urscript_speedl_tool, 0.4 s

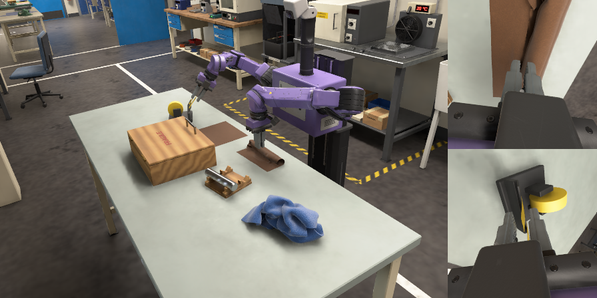R -191 642 1719, -61 79 -6, -79 -61 -7, 21. L 94 706 1293, 0 100 0, 87 0 50, 8. Base. Camera 1644, -4 48 87, 100 8 0

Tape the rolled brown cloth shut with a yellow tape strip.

speedl(in_tool([-0.001, 0.000, 0.000, 0.00, 0.00, 0.01]), a=5) # right
rq_move(230) # right
speedl(in_tool([0.004, 0.094, 0.007, 0.00, 0.00, 0.00]), a=5) # left
rq_move(230) # left
set_base([0.000, 0.000, 0.000])
